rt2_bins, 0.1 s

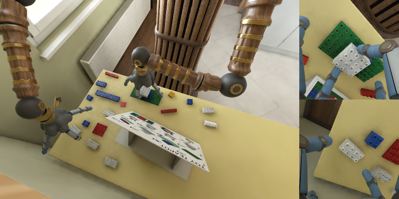R 744 -375 749, 0 0 -100, 30 95 0, 105, tips 0 -62 179, 145 0 158, 0 63 178, -146 0 157. L 380 -105 745, 1 -2 -100, -100 1 -1, 56, tips 0 37 177, 116 0 177, -1 -39 178, -119 0 176. Base. Camera 785 94 1493, -43 -16 -89, -35 94 0

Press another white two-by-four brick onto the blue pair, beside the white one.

0 128 128 128 128 128 128 117 128 128 128 128 128 128 128 128 128 128 128 128 129 128 129 128 128 128 201 128 128 128 128 128 128 128 128 128 128 128 128 128 128 128
